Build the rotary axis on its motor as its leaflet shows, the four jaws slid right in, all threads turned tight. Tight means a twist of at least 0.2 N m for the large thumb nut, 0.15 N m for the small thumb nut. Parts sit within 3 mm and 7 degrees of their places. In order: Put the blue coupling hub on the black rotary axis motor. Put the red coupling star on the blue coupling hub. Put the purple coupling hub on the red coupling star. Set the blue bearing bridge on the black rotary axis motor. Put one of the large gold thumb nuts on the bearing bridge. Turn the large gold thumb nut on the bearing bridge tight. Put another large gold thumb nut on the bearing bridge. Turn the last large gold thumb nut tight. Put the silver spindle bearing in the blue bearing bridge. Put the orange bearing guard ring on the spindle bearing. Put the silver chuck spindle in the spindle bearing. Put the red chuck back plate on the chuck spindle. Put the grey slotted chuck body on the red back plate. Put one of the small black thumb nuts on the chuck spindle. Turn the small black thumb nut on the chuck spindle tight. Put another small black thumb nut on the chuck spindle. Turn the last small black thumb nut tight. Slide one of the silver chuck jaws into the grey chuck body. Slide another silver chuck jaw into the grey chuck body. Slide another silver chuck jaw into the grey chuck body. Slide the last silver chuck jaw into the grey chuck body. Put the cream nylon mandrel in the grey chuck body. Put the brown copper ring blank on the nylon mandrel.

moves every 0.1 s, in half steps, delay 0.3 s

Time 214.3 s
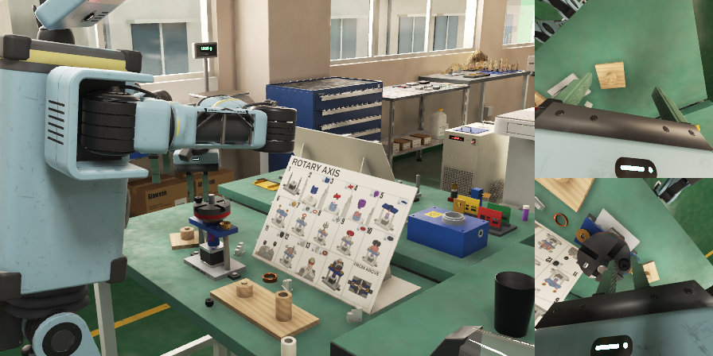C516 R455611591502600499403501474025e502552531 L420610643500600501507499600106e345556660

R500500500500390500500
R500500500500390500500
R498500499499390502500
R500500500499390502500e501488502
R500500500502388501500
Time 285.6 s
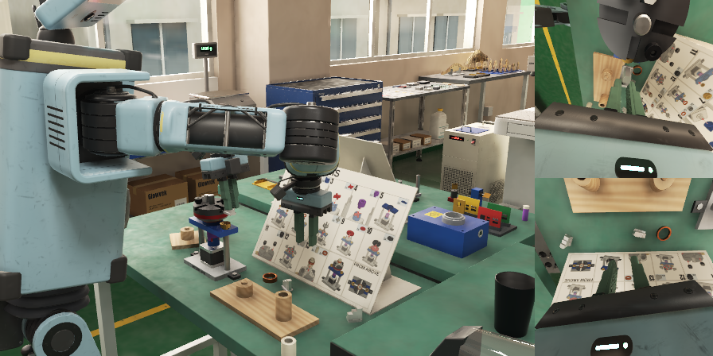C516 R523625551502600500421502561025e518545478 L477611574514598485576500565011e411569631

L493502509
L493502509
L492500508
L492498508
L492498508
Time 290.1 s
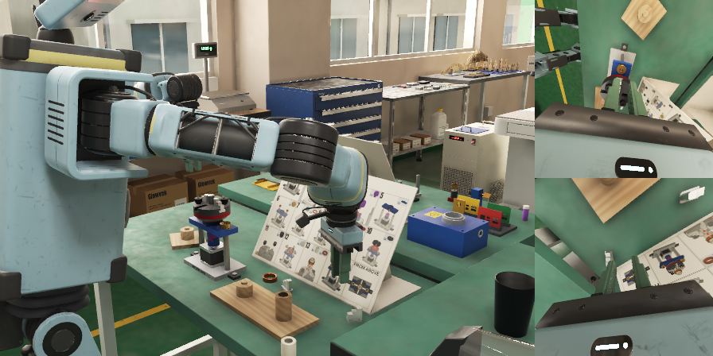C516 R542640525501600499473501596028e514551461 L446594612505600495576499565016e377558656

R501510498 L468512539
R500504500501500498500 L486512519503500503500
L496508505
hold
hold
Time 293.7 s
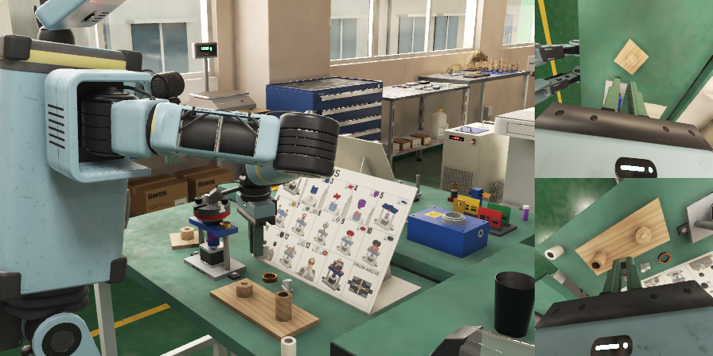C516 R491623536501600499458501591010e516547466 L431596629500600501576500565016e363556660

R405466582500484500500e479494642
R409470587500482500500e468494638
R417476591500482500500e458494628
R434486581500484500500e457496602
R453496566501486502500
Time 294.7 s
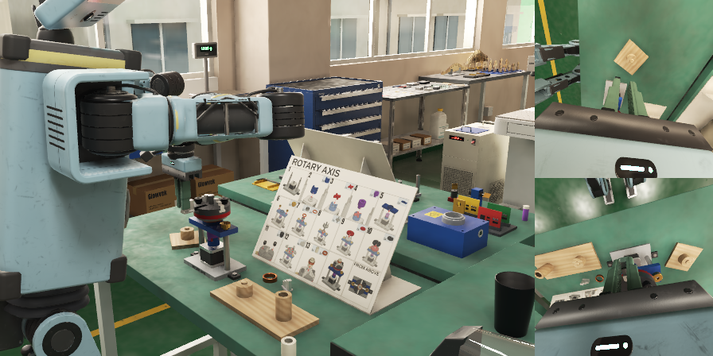C516 R448611575501600499435501576010e506546526 L431596629500600501576500565016e363556660

R500500500
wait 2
R501500502
R503502505
R505502505
R505502505501500498500
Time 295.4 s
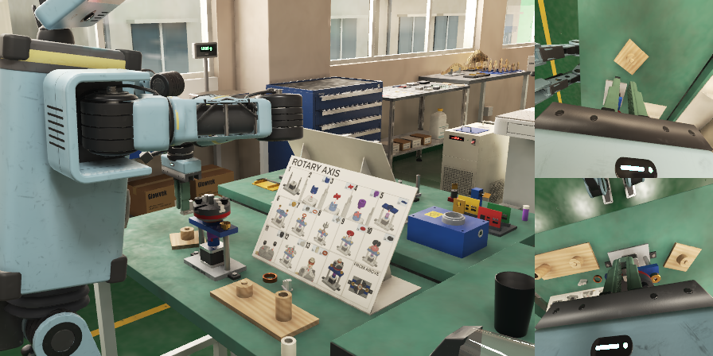C516 R448611576501600499436501576010e506546526 L432596629500600501576499565016e363556660

R504502507
R504502507
R504502507
R507502506
R509500507
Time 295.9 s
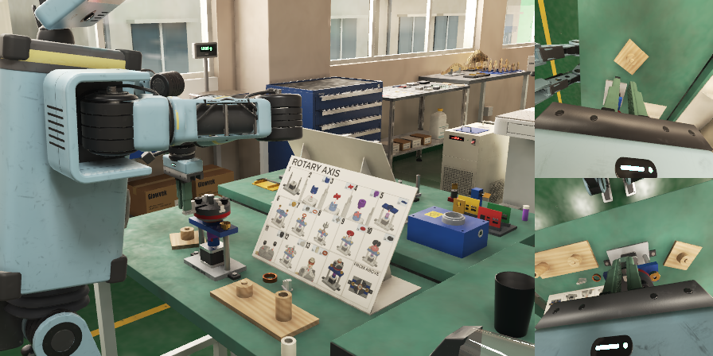C516 R449612577502600499436502577010e505546527 L431596629500600501576499565016e363556660

R508500508
R508500508
R508500508
R509498507
R509498507
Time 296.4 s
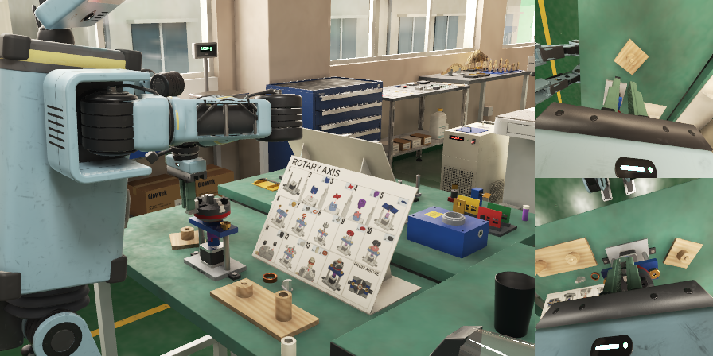C516 R451612579502600499436502577010e506546527 L432596629500600501576499565016e363556660

R508500508
R508500508
R506500508
R506500508500502500500
R508500508
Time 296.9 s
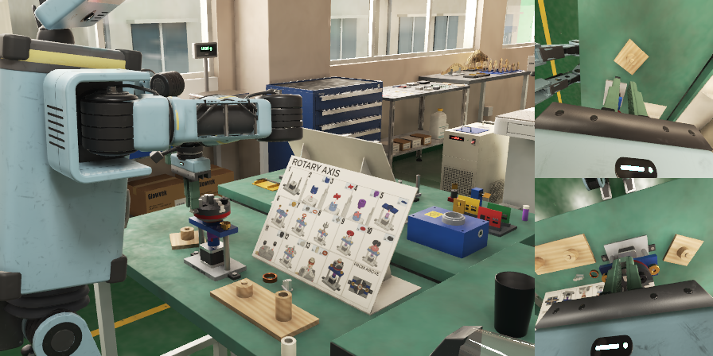C516 R453612581502600499436502577010e506546526 L432596629500600501576499565016e363556660

R508500508
R506500508
R504500507
R505500505
R505500505
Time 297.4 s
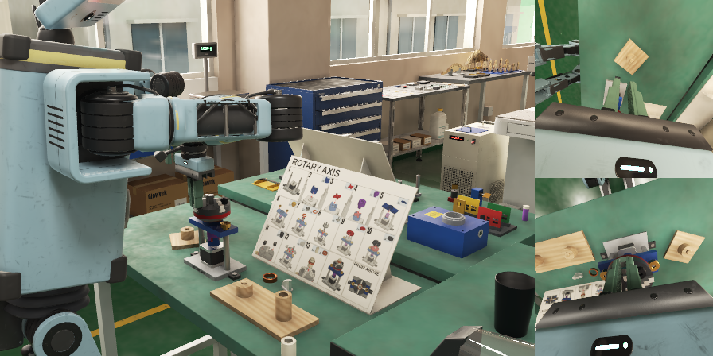C516 R455612583502600499436502577010e506546527 L432596629500600501576499565016e363556660

R505500505
hold
hold
R500500500500500500500
hold
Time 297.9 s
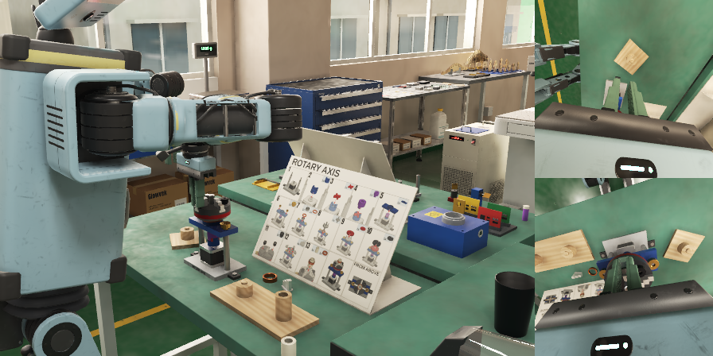C516 R456612584501600499436502577010e506547527 L431596629500600501576499565016e363556660

hold
hold
R502500501500500500510
R502500501500500500505
hold
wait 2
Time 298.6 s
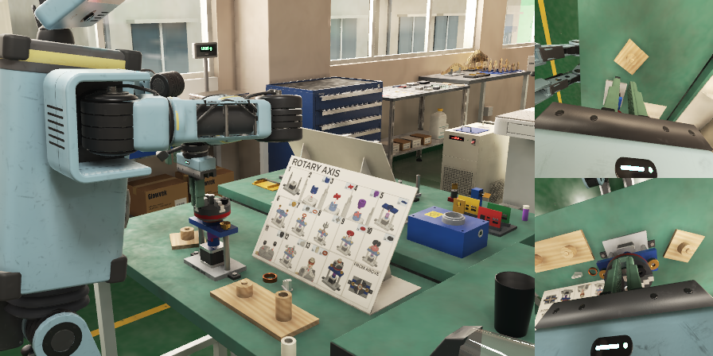C516 R456612584501600499436502577013e506547527 L431596629500600501576499565016e363556660

R498482499
R497460495500498500503
R523448486500472500500
R556452476500440500500
R587476464500426500500
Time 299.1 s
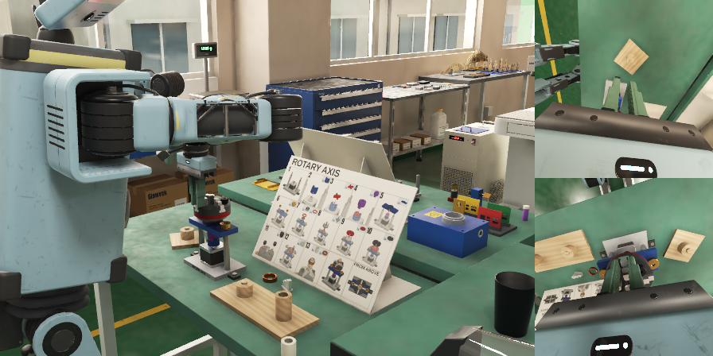C516 R456611584501600499436502577015e506546526 L432596629500600501576500565016e363556660

R605506457502428501504e539494411
R612530454500434500500e534504408
R610540456501438498503e524512413
R605550459501440498500e518518420
R603560458500442500500e512522428
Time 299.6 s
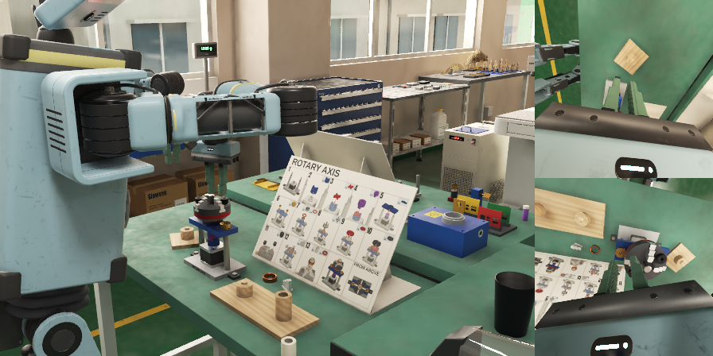C516 R475604575501600499406501533022e515541507 L432596629500600501576500565016e363556660

R598570463501440498500e508526442
R591578465501436498503e503526453
R566596473501450498500e499538475
R542606485501470498500e493546494
R517602492e492548508
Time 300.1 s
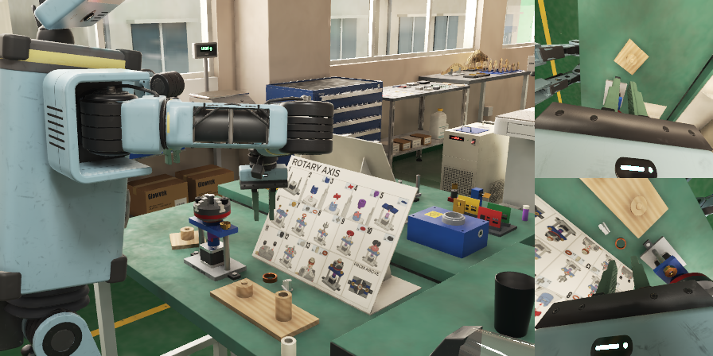C516 R500617565502600500401501484025e517546491 L432595629500600501576499565016e363556660

R504582499e492538512
R498556501
R499530502
R499512502
hold
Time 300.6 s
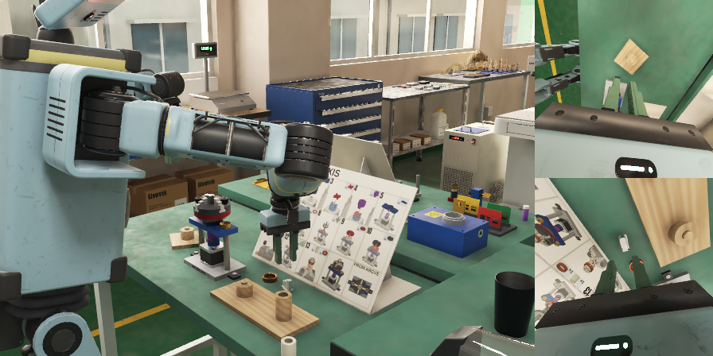C516 R511644560502600499409501459028e516558490 L432596629500600501576500565016e363556660

hold
hold
hold
R499504496
R498510491
R498514491502502501500
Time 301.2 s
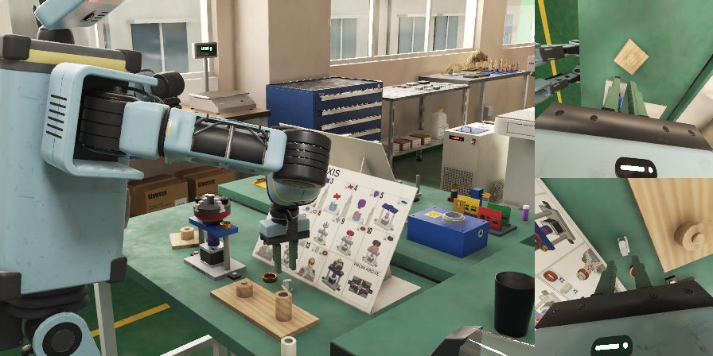C516 R511647560502600499409502459028e516559491 L432596629500600501576499565016e363556660

R499516496
R499524498
R500528500
R500522500
R500512500
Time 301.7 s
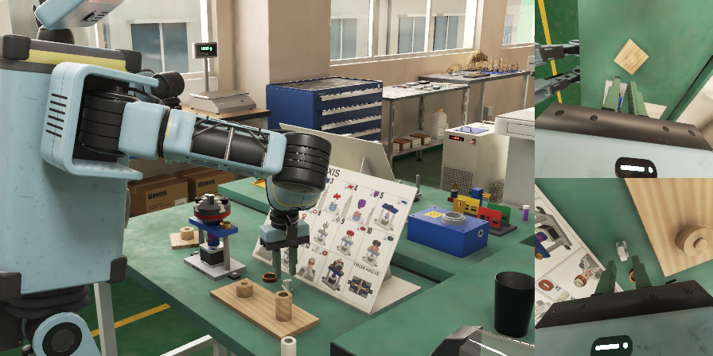C516 R510650559502600500408502460028e515560489 L432596629500600501576499565016e363556660

R500506500
hold
hold
R500498500500500500472
hold
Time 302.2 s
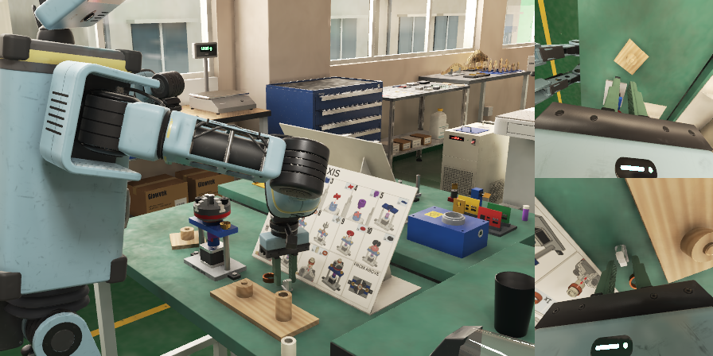C516 R510654559502600500408502460028e515563490 L431596629500600501576499565016e363556660

hold
hold
hold
hold
R499480504500508500500
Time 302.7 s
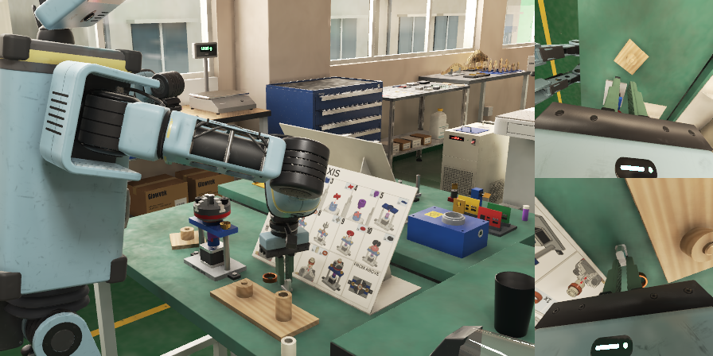C516 R510654559502600500408502460010e515563490 L432596629500600501576499565016e363556660

R492454512500520500500
R475430539500544500500e504472522
R455418564499566502500e501472548
R444410582499570502500e496474567
R442414588499564502500e489476578
R442416590500560500500
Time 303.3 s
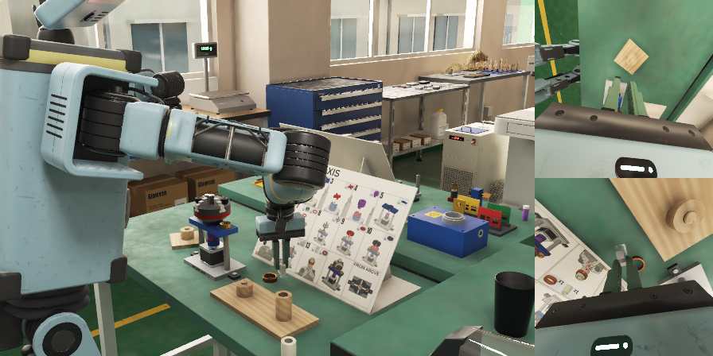C516 R507643564502600501401502483010e515560492 L432595629500600501576499565016e363556660

R439420591500558500500
R439426593499562502500
R439432591499564502500
R450448577500562500500e462478577
R461468558500556500500e467482557
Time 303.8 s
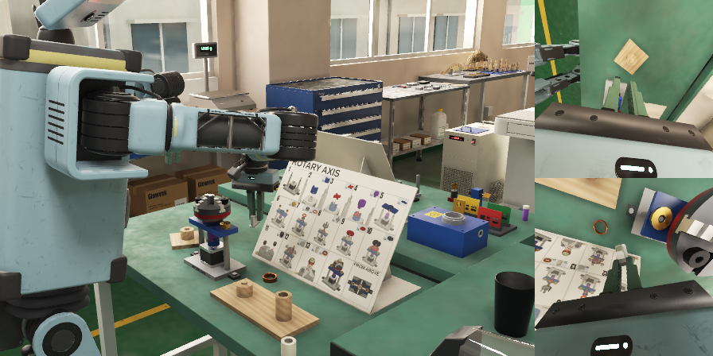C516 R489619591502600500411502546010e510552517 L432596629500600501576500565016e363556660

R478488535500534500500
R489500518
R496506505
R499502502502500501500
R500500500
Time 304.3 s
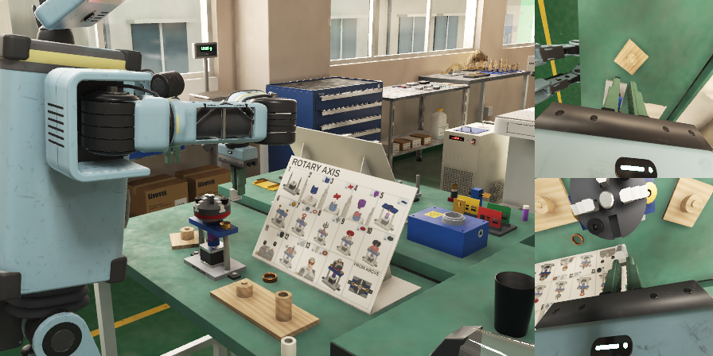C516 R480611604502600499435502576010e503549531 L431596629500600501576499565016e363556660

hold
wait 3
R497500495498502499500
R496500493
R496500491499504502500
R498498491499504502500
